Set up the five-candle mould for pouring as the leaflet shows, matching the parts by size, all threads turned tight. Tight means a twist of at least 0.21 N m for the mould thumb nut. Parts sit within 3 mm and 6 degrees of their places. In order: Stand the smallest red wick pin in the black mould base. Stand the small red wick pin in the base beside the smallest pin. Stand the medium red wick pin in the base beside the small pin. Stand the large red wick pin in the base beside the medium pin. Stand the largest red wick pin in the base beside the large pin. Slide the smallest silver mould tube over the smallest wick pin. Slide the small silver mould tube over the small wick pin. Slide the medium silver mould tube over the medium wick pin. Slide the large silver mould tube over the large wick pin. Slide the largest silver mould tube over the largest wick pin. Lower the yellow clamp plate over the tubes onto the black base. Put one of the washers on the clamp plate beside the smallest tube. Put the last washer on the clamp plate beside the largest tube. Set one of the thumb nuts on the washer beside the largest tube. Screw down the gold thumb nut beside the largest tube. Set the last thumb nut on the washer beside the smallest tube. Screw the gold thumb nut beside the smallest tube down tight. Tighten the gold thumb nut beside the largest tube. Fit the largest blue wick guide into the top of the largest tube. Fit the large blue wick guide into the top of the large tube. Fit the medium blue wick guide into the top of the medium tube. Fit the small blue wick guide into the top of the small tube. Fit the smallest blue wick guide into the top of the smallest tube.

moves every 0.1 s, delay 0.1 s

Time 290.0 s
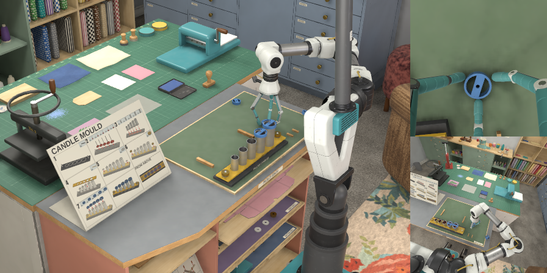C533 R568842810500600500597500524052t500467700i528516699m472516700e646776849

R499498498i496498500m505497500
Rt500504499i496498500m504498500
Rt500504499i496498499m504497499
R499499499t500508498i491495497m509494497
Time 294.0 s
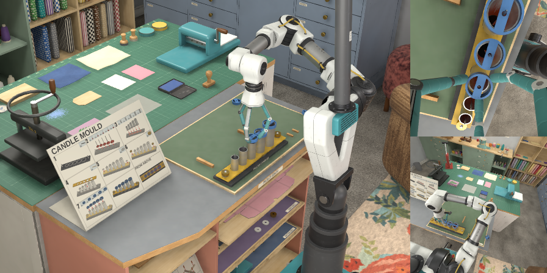C533 R546816742501600499561498421041t500474699i524514699m477514699e583745823

R501510498
R501507498
hold
Ri490496498m509495498
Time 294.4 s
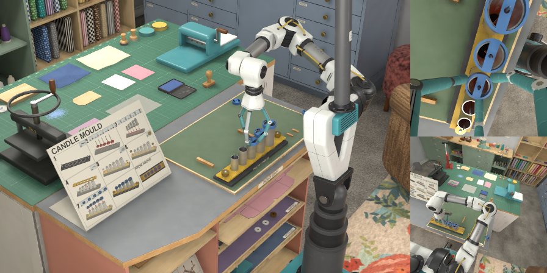C533 R546819742501600499561498421041t500474699i524514699m477514699e583747823

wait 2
Rt500503500i495498499m505498499
Rt500499500i500499500m501500500
Ri501500500m499500500
Rt500498500i501501500m499501500
Rt500498500i502501500m498501500
R500497499t500497500i502501500m498501500
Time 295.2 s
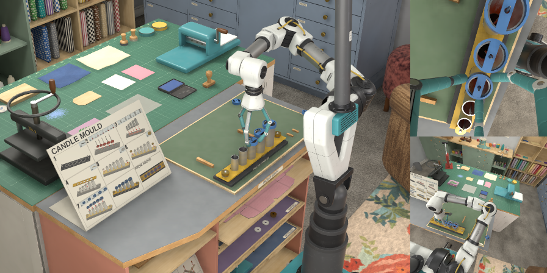C533 R546820742501600499561498421045t500472699i526515699m475515699e583747823

R500483499500498500500t500491500i507504500m493504500
R500466501499496500500i506503500
R505451507498493502500m495502500
R512446516498490503500
